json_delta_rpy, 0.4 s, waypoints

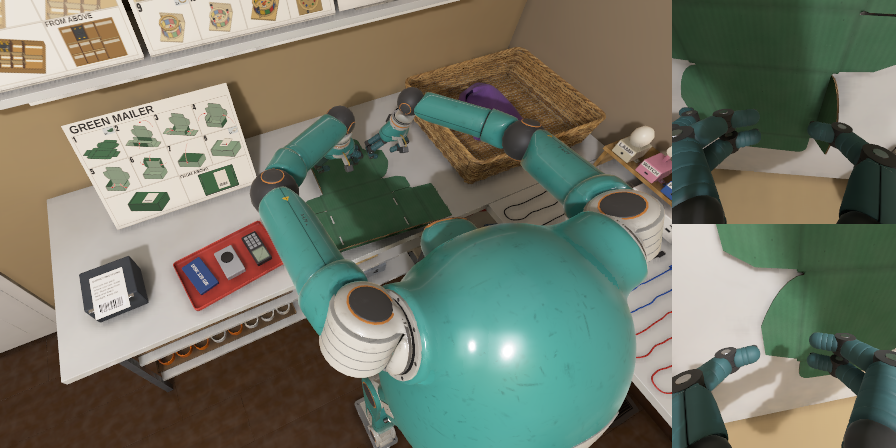R 637 -130 44, 21 13 -97, -1 99 13, 47, tips 0 -33 130, 12 33 131, -12 31 131. L 609 37 74, 24 -9 -97, 3 100 -8, 47, tips 0 32 130, 12 -31 130, -12 -31 130. Base. Camera -119 346 936, 52 -22 -83, -37 -93 2

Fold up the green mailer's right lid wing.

{"right": {"position": {"x": 7.6, "y": -17.0, "z": -0.1}, "rotation": {"roll": 0.8, "pitch": 0.5, "yaw": 0.1}, "grip": 0.37, "thumb": {"thumb_x": 0.0, "thumb_y": 1.2, "thumb_z": -0.6}, "index": {"index_x": 0.0, "index_y": -0.9, "index_z": -0.3}, "middle": {"middle_x": 0.0, "middle_y": 0.3, "middle_z": 0.1}}, "left": {"position": {"x": -13.3, "y": -11.6, "z": -45.9}, "rotation": {"roll": 2.5, "pitch": -0.2, "yaw": 0.7}, "thumb": {"thumb_x": 0.0, "thumb_y": 0.0, "thumb_z": -0.1}, "index": {"index_x": 0.0, "index_y": -0.1, "index_z": -0.1}, "middle": {"middle_x": 0.0, "middle_y": 0.6, "middle_z": -0.1}}, "base": {"forward": 0.0, "left": -0.1, "turn_left": 0.0}}
